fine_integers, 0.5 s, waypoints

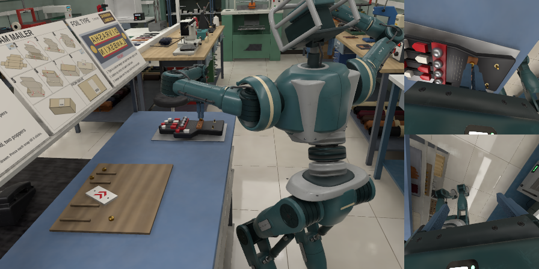R 312 -310 321, 0 0 -100, 0 -100 0, 110. L 511 197 69, -6 5 -100, -56 -83 -1, 4. Base. Camera -787 800 646, 82 -38 -43, -44 -90 -5
31200,-31034,32099,-31386,12,9,11000,51052,19731,6872,-29738,9120,1174,408,0,0,0

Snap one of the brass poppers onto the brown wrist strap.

31201,-31022,32133,-31393,10,-3,11000,51107,19675,4961,-29997,9199,151,704,1,8,-1
